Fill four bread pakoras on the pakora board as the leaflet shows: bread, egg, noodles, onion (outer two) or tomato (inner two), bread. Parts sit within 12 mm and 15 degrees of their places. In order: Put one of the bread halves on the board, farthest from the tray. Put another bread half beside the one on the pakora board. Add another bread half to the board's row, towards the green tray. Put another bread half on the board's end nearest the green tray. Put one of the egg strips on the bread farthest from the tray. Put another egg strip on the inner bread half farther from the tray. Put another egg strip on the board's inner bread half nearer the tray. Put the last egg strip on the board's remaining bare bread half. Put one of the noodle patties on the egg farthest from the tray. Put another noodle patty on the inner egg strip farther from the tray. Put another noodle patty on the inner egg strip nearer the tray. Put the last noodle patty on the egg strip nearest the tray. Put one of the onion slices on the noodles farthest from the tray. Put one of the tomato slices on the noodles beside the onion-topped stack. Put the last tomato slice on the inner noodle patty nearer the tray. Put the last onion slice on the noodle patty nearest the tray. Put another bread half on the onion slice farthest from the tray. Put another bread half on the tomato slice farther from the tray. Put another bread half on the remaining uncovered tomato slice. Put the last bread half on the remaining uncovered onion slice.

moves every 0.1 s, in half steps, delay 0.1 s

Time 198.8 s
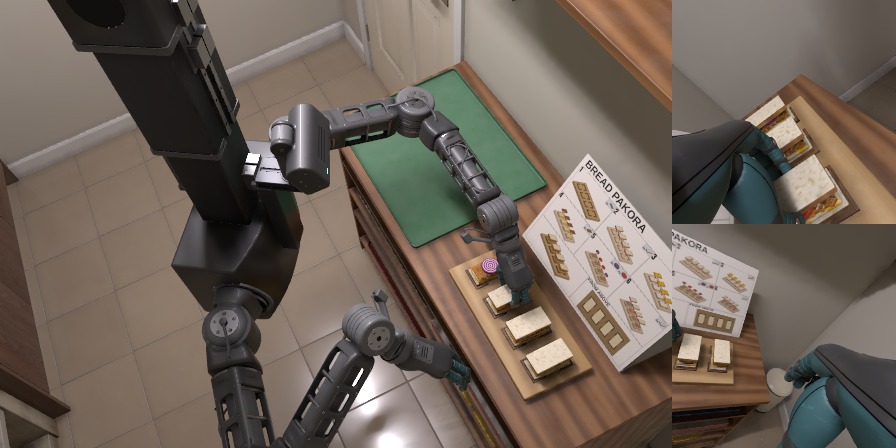C557 R506819364500600500598500481096t515488623i521606624m504606625r487607622e427809307 L556885434500600500460500592041t516481624i523425626m506425625r490458559e506830536

Lt500497500i500502500m500502500
Lt500499500i500501500m500501500
L500498500t500501500i500499500m500499500
Lt500503500i500496500m500497500
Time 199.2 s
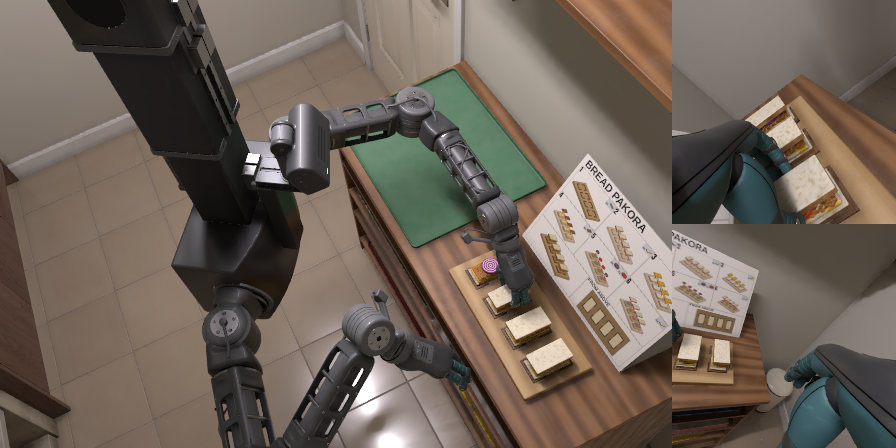C557 R506819364500600500598500481096t515488623i521606624m504606625r487607622e427809307 L556885434500600500460500592043t516483625i524425626m506425625r490458559e506830536

Lt500505500i500494500m500495500
L500500500t500508500i500491500m500491500r500501503
Li500494500m500494500r500501505
Lm500496500r500501505
